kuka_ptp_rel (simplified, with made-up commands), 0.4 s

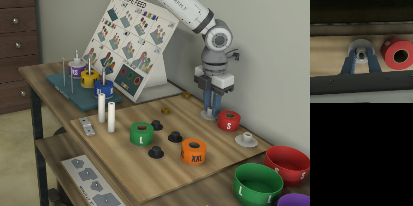R joints 28 67 60 4 48 -35, 705 -326 852, 11 1 -99, 8 -100 0, 23. Torso joints 571. Camera 41 -984 1319, 51 73 -45, 84 -54 7

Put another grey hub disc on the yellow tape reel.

PTP_REL {A1 0.05, A2 -1.72, A3 1.50, A4 0.00, A5 0.18, A6 -0.04}
GRIP(17.4)
